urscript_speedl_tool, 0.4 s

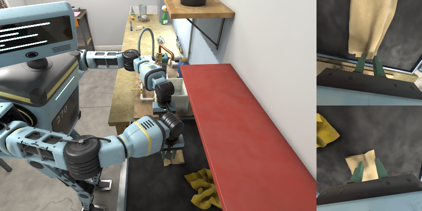R 49 709 452, -1 100 1, -99 -1 -10, 34. L 31 707 660, 0 100 0, -100 0 -8, 23. Base. Camera 746, 0 67 74, 100 0 0

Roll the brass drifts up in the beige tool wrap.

speedl(in_tool([0.020, 0.012, 0.007, 0.00, 0.00, 0.00]), a=5) # right
rq_move(157) # right
speedl(in_tool([0.005, 0.005, 0.015, 0.00, 0.00, 0.00]), a=5) # left
rq_move(203) # left
set_base([0.000, 0.000, 0.000])
